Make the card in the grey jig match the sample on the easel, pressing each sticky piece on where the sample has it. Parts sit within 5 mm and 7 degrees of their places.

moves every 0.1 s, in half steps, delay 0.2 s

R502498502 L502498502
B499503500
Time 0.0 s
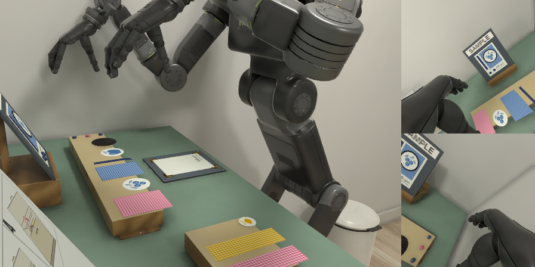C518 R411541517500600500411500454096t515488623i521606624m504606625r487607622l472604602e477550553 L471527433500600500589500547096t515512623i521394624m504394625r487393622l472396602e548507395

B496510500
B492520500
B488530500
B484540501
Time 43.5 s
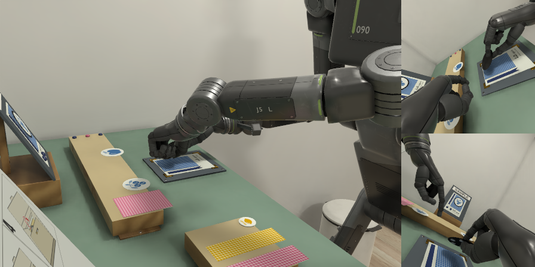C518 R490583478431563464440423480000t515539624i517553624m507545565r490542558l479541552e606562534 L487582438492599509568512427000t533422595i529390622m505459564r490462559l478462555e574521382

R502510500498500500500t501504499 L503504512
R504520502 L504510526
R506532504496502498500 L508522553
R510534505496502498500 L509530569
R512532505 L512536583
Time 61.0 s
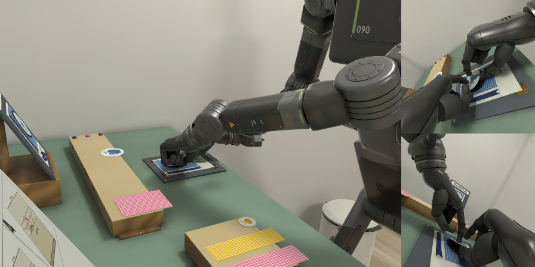C518 R491591480430563467438423485007t515531624i516560625m507545569r490540561l478541555e590556555 L491597461490599511567515428000t533422595i529389621m505459564r490462559l478462555e572528397

R510498505r500500502
R510498505m500500502
R510498503m500500502l500499501
R510498503t500502500
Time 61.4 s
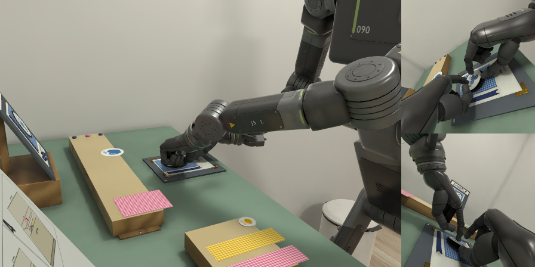C518 R493591480430563467438423485007t516531624i516561625m506544572r490540565l479540558e591555556 L491597461490599511567515428000t533422595i529389621m505459564r490462559l478462555e572528398

R514500505m500499501 Li499505501
R517498509t499501500 L504506496
R521486519 L504494496
R522468530 L508482499
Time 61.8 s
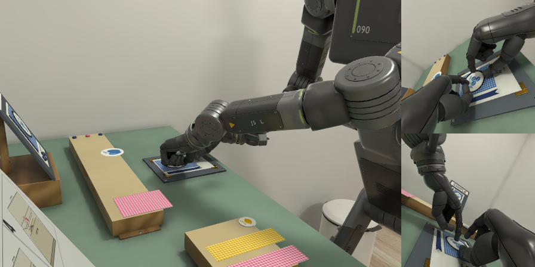C518 R495590482430563467438423485005t516532624i516561625m506544574r490540566l478539559e592554557 L491597461490599511567514428000t533422595i529390622m505459564r490462559l478462555e572528398

R523452542 L518486505
R523440548 L525498512i500499500
R521438548 L522512507i501496499
R517442543 L512518503i501496499e509520509
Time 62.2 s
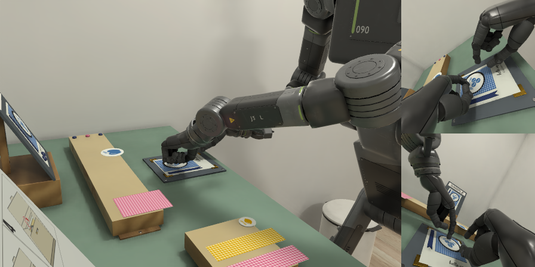C518 R499586487430563467438423485005t515532624i516561625m506544574r490540566l478539559e597550563 L492595462491599509567513427000t533422595i528395623m505459564r490462559l478462555e572526396

R512456531 L504516498i500497499
R507470518
R503486508 Li501500500
L500508500
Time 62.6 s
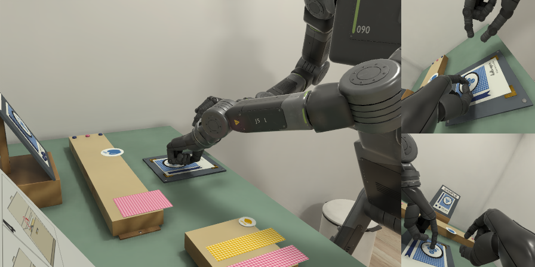C518 R503575496430563467438423485005t515532624i516561625m506544574r490540566l478539559e601541572 L495597463491599510568513428000t533422595i528390621m505459564r490462559l478462555e574529395

Li501502501
hold
hold
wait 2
R496500498 Li501502501
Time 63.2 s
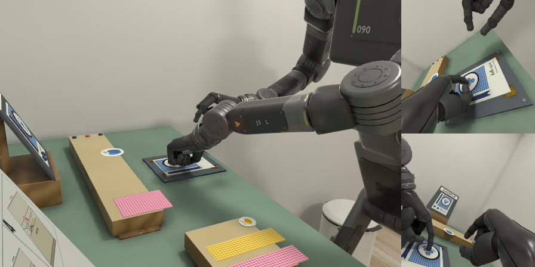C518 R503573497430563467438423485005t515532624i516561625m506544574r490540566l478539559e602540573 L495597463490599510568514428000t533422595i529389621m505459564r490462559l478462555e574529395

hold
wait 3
Rt500495501i499507501
Rt500482503i499521503
Rt500467501i499532501
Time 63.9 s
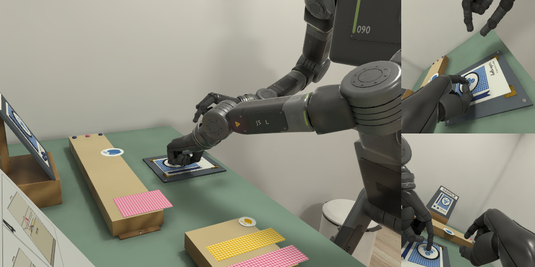C518 R503573497430563467438423485005t515532624i516562625m506544574r490540566l478539559e601540573 L495597463490599511568514428000t533422595i529390621m505459564r490462559l478462555e574529395

Rt500465498i500533497 Li500502501
Rt501473496i501523495
Ri501512497
hold
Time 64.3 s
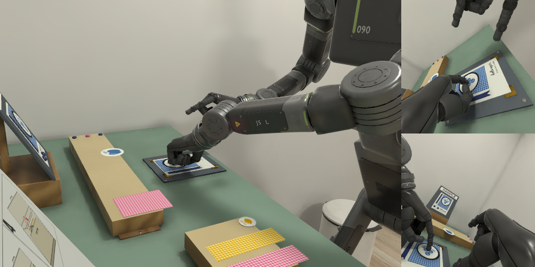C518 R503573497430563467438423485059t515497625i515598626m506543574r490540566l478539559e601540573 L495597463490599511568514428000t533422595i529390621m505459564r490462559l478462555e574529395

Rt500499500 Li501503501
hold
Re528514478
Re555528454
Re571536435
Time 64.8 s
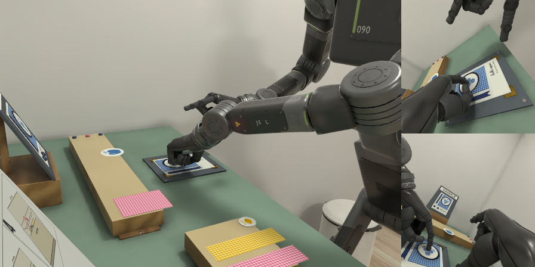C518 R503573497430563467438423485072t516488623i515606624m506543574r490540566l478539559e601540573 L495597463490599511568514428000t533422595i529390621m505459564r490462559l478462555e574529395

Re565534430
Re553528433
Rt500499500e540522441
Re529516452
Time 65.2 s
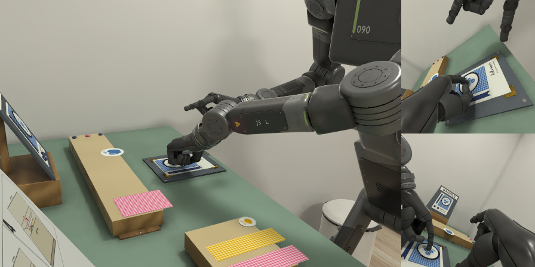C518 R503573497430563467438423485071t516488623i515606624m506543574r490540566l478539559e613546562 L495597463490599511568514428000t533422595i529390621m505459564r490462559l478462555e574529395

Re521512463
Re516508473
Re511506481
hold
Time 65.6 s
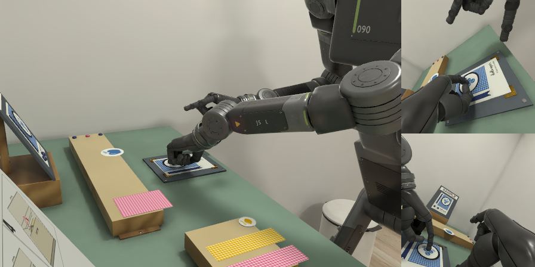C518 R503573497430563467438423485072t516488623i515606624m506543574r490540566l478539559e619550552 L495597463490599511568514428000t533422595i529390621m505459564r490462559l478462555e574529395

Re507504488
hold
Re507504488
hold
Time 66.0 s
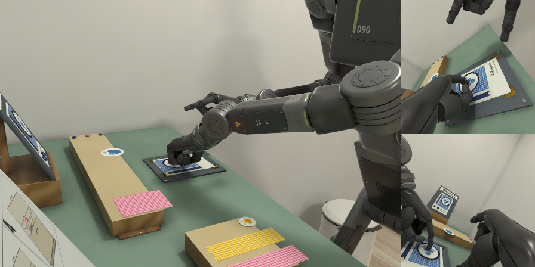C518 R503573497430563467438423485072t515487623i515606624m506543574r490540566l478539559e621550549 L495597463490599511568514428000t533422595i529390621m505459564r490462559l478462555e574529395

hold
Re505502492
hold
R494500500t500509501i500496501 L502504498
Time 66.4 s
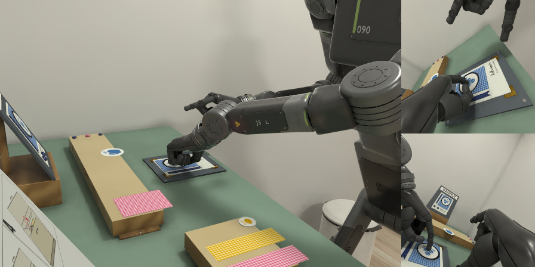C518 R503573497430563467438423485072t515487623i515606624m506543574r490540566l478539559e622551548 L495597463490599511568514428000t533422595i529390621m505459564r490462559l478462555e574529395

R484500501502502494500t500515502i500490502 L502494498
R466500504503504488500t500515499i500488501e475518486 L502476494
R439498508505508480500t499512494i499487496e449530481 L505452482
R417498510508512474500t499511487i499488491e421540479 L509438460i499500500
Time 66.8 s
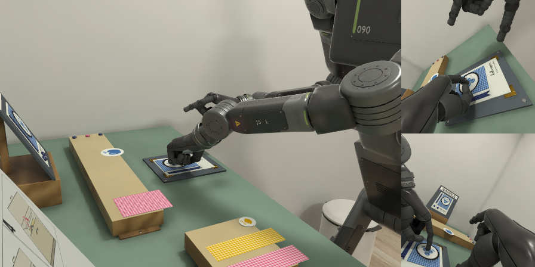C518 R502573498430564467437424485061t516496624i515600625m506543574r490540566l478539559e621552546 L495597463491599510568514428000t533422595i529390621m505459564r490462559l478462555e574529395

R399498511510512469500t500510485i500488484e393544475 L519442429i499498499
R393498511510514465500t501509489i501489487e373538481 L526452408
R391498513511514463500t502512494i502490492e359528483 L529456398
R393500515510514465500i501490498 L529460402
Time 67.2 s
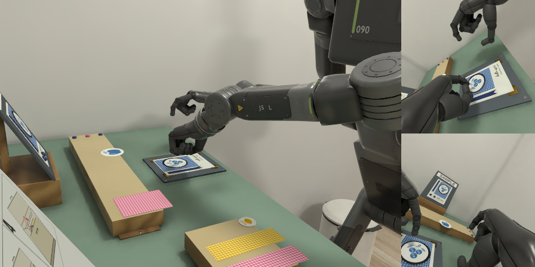C518 R487574500440576474425436486035t515513612i515582615m506543574r490540566l478539559e607559542 L497587456491599509568512427000t533422595i529392622m505459564r490462559l478462555e575524385

R391504517510514465500i501494500 L526462408
R391506515510514465500t501505500i501495500 L523468421
R393510515510514465500t499496500i500499499 L518476445
R395514515510514467500t499496500i500499500 L512484467
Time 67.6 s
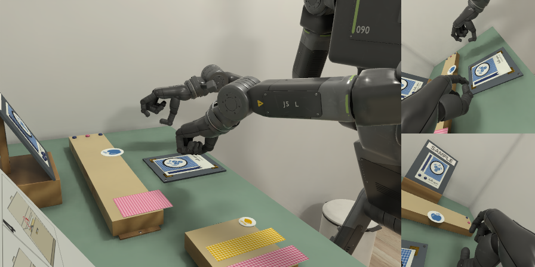C518 R466575503458590485410457490017t517524607i517569608m506543574r490540566l478539559e579563539 L502579437491599509568513427000t533422595i528391621m505459564r490462559l478462555e583520368

R397518515510512467500t500501500i500498500
R401520513510512469500
R407522514508512470500t501505500
R421518511508510474500t500501499i500498499
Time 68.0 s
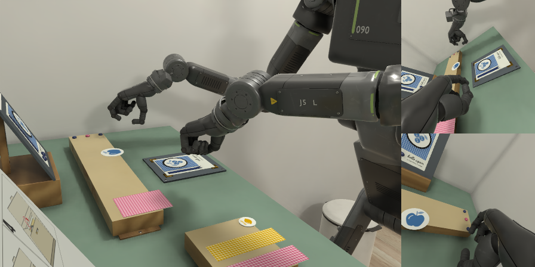C518 R445579507480598494402480497017t517523607i517567608m506543574r490540566l478539559e552556532 L505576429491599509568512427000t533422595i528391621m505459564r490462559l478462555e587518363

R443512506507508482500i500499500 L504498498
R468506504505504490500t500500499i500499500
Rt500503499i500497499m500500498r500501498l501500499
Rt500504499m500500497r500500497l501500497
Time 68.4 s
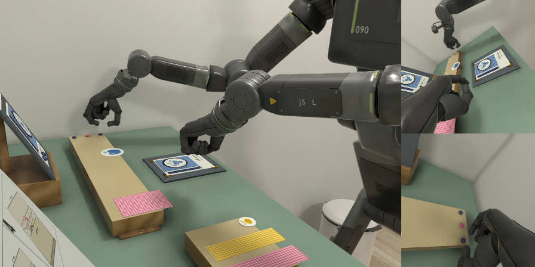C518 R429583509499600499400499503013t517527606i518565607m506543574r490540566l478539559e531544524 L504576429492599509568512427000t533422595i528391621m505459564r490462559l478462555e587518363

R502496498t500501501i500501501m500500501r500500501l500500501
hold
R502498498i500502501r500500502l500500502
R502504498
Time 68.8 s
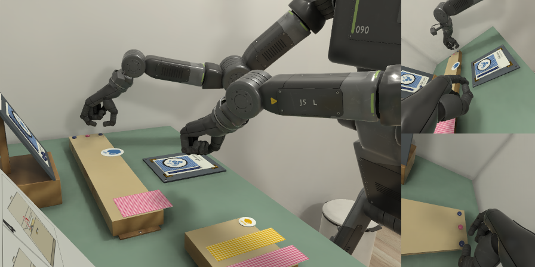C518 R428584510500600500400500504009t517530605i518563607m506543572r490540564l479539558e529542523 L505576429492599509568512427000t533422595i528391621m505459564r490462559l478462555e587518363

R502512498
R502522498
R502526500
R502526500
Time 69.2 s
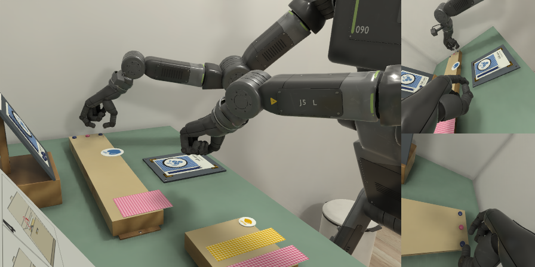C518 R428585509500600500400500504011t517529607i518565608m506543574r490540566l478539560e529542523 L505576429492599509568512427000t533422595i528391621m505459564r490462559l478462555e587518363

R502520500
R504512498
hold
hold
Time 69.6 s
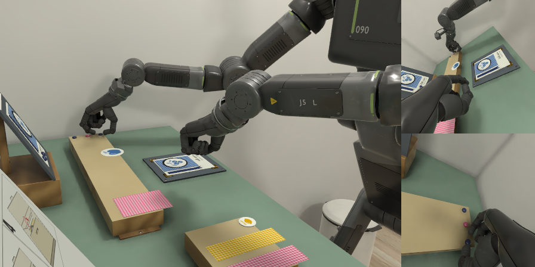C518 R427591509500600500400500504011t517529607i518565608m506543574r490540566l478539560e529543522 L505576429492599509568512427000t533422595i528391621m505459564r490462559l478462555e587518363

Rt500505500i500496500
Ri500495500
hold
Ri500496501
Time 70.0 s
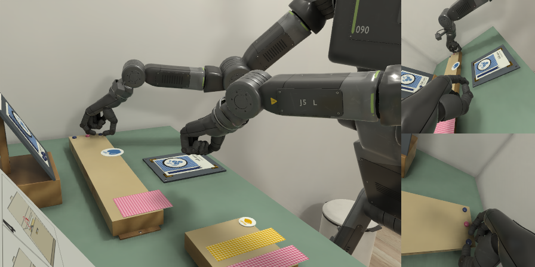C518 R427591509500600500400500504007t517531606i518563607m506543574r490540566l478539560e529543522 L505576429492599509568512427000t533422595i528391621m505459564r490462559l478462555e587518363

Ri500496501
Rt500498500i500495500
Rt501497500i501495500
Rt500497500i500495500
Rt500501499i500499499
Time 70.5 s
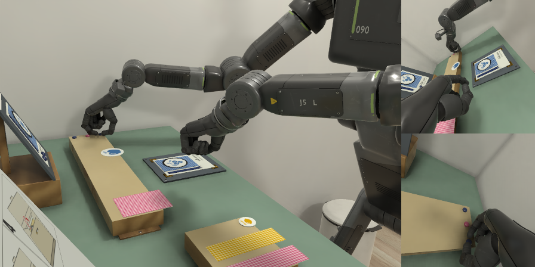C518 R427591509499600500400499504003t517532606i518557608m506543574r490540566l478539560e529543522 L505576429492599509568512427000t533422595i528391621m505459564r490462559l478462555e587518363

R506502500t500504499i500499499m500500498r500500498l500500498
Rm500500497r500500497l501500497
Rm500500497r500500497
R504498500m500500497r500500497l501501498
R504490500m500500497r500501498l500501498
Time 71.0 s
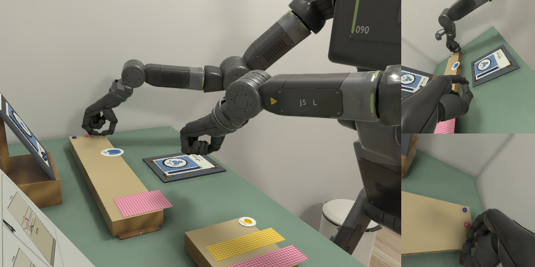C518 R427591509500600500400500504002t517533606i519557607m506543573r490540564l479539558e529543522 L505576429492599509568512427000t533422595i528391621m505459564r490462559l478462555e587518363

R504476500t500501499r500501498
R508456499
R527448492
R562464476
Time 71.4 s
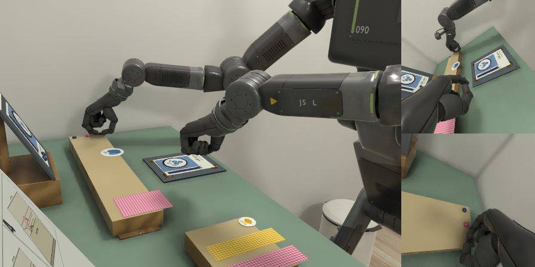C518 R428590509500600500400500504002t518533607i518557608m507543569r490541561l479540555e530543523 L505576429492599509568512427000t533422595i528391621m505459564r490462559l478462555e587518363

R595486464
R613498457
R617500456
R617502454
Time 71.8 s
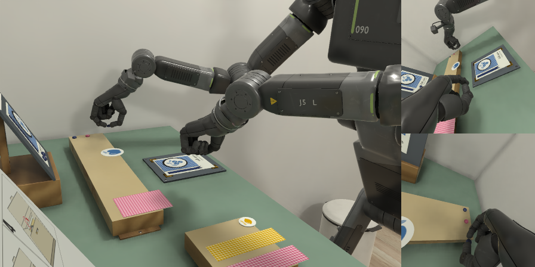C518 R440583505499600500400499504002t518533606i518557608m507543569r490541561l479540555e541552525 L505576429492599509568512427000t533422595i528391621m505459564r490462559l478462555e587518363

R615502456
R617504454
R617506456
R615510456
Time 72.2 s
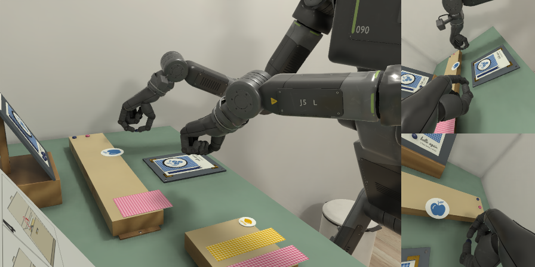C518 R460583497499600500400499504002t518533606i518557608m507543569r490541561l479540555e554559526 L505576429492599509568512427000t533422595i528391621m505459564r490462559l478462555e587518363

R611516457e575516517
R605522459e566508527
R601528463e562504532
R599528463i501497498e558502528
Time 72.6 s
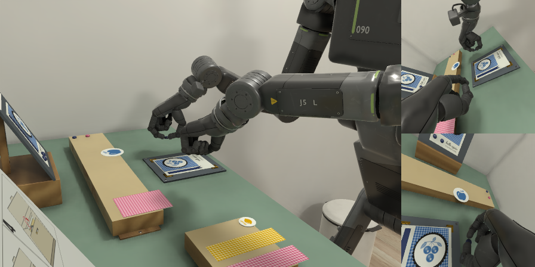C518 R482585489499600500400499504002t518533606i518557608m507543569r490541561l479540555e570564526 L505576429492599509568512427000t533422595i528391621m505459564r490462559l478462555e587518363

R586524468e553500518
R564518476e542500507
R537510484
R518504493
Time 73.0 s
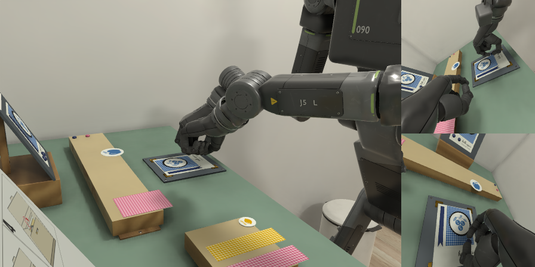C518 R501591482500600500400500504002t518533606i519557608m506543569r490541561l479540555e582565532 L505576429492599509568512427000t533422595i528391621m505459564r490462559l478462555e587518363

hold
hold
R500498500
hold
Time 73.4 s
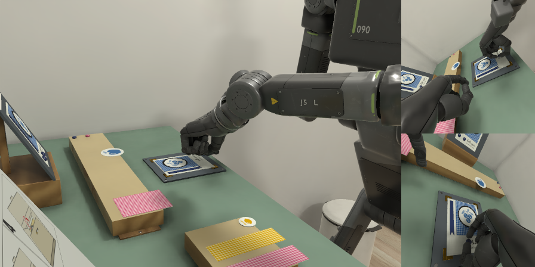C518 R506592480500600500400500504002t518533607i519557608m506543569r490541561l479540555e586565532 L505576429492599509568512427000t533422595i528391621m505459564r490462559l478462555e587518363

hold
R502498500
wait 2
R504504502
R504514504
R502522504
R502524504
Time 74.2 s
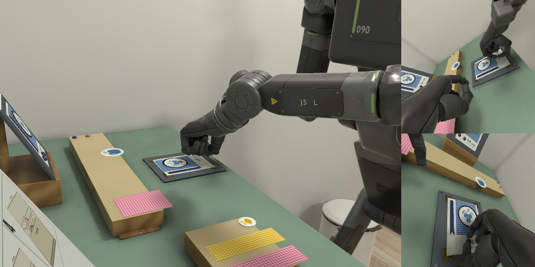C518 R506593480500600500400500504002t518533607i519557608m506543569r490541561l479540555e586565532 L505576429492599509568512427000t533422595i528391621m505459564r490462559l478462555e587518363

R502522502
R502516500
R502508500
R502502500
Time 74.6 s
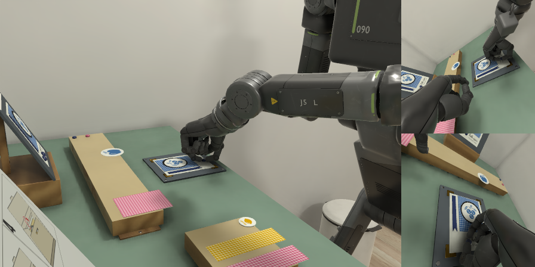C518 R506598481500600500400500504002t518533607i519557608m506543569r490541561l479540555e588564533 L505576429492599509568512427000t533422595i528391621m505459564r490462559l478462555e587518363

hold
hold
Ri500499500
Rt500501500i500499500
R500496500t500499500i500501500
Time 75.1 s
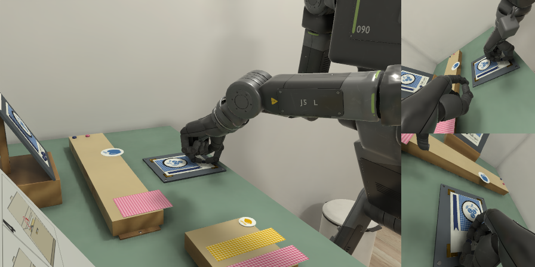C518 R506598481500600500400500504002t518533607i519557607m506543569r490541561l479540555e588564533 L505576429492599509568512427000t533422595i528391621m505459564r490462559l478462555e587518363

Rt500498500i500502500
Rt500497500i500503500
Rt500495501i499507500m500500502r500500502l500500501
Rt500497500m500500504l500499502
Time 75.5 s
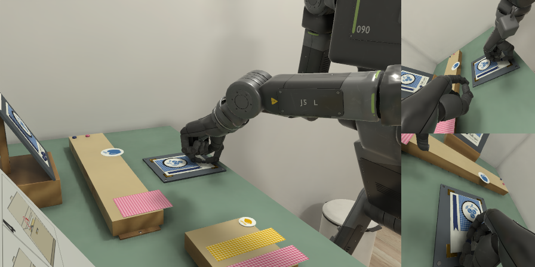C518 R506598481500600500400500504003t517532607i519558608m506543569r490541561l479540555e588564533 L505576429492599509568512427000t533422595i528391621m505459564r490462559l478462555e587518363

Ri499504500m500500504r500499503l500499503
Rm500500503r500500502
Rr500500502l500500502
Rr500500502
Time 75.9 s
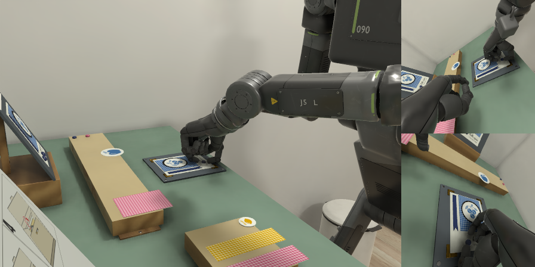C518 R506598481500600500400500504010t517528607i518564608m506543572r490540563l478539557e588564533 L505576429492599509568512427000t533422595i528391621m505459564r490462559l478462555e587518363

R502496500m500500501
R502494500
R502494500
R502488500 L502500506
R502478500 L505504516
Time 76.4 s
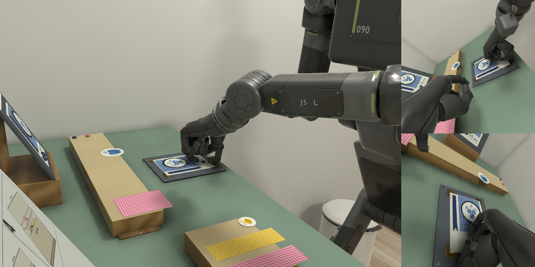C518 R506598481500600500400500504011t518528607i518565608m506543574r490540566l478539559e588564533 L505576429492599509568512427000t533422595i528391621m505459564r490462559l478462555e587518363

R492462501 L511512539
R478446505 L518518563
R449444511 L522524586
R421456517 L526528596e479524543
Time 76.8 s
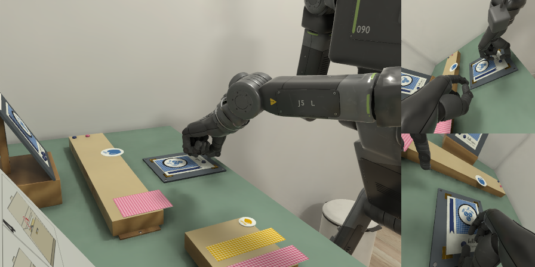C518 R505593481500600500400500504011t518528607i518565608m506543574r490540566l478539559e587564533 L506578434492599509568512427000t533422595i528391621m505459564r490462559l478462555e586519364

R398468521 L527530600
R390472523 L527530600
R388472525 L526534592
R390474525 L521540576
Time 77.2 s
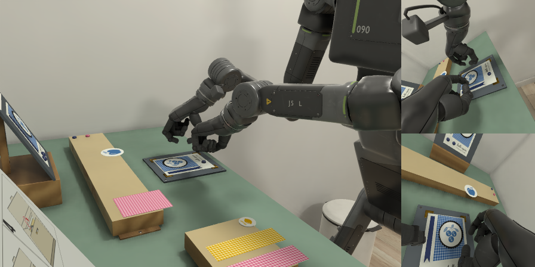C518 R489585485500600500400500504011t518528607i518565608m506543574r490540566l478539559e574564530 L511584453492599509568512427000t533422595i528391621m505459564r490462559l478462555e582524372

R392480523 L515544547
R388488523 L509546523
R388496523 L504540504
R388500523 L502532498
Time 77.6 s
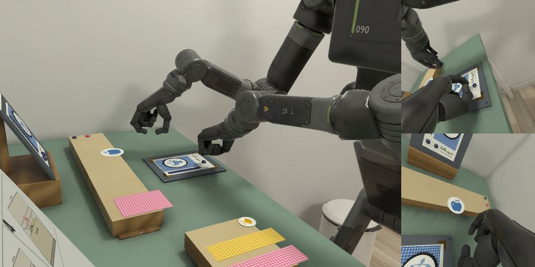C518 R467581489501600500400501504011t518528607i518565608m506543574r490540566l478539559e556559528 L514592466492599509568512427000t533422595i528391621m505459564r490462559l478462555e581531383

R390502523 L502518498
R390504525 L504510498
R388506525
R386506524
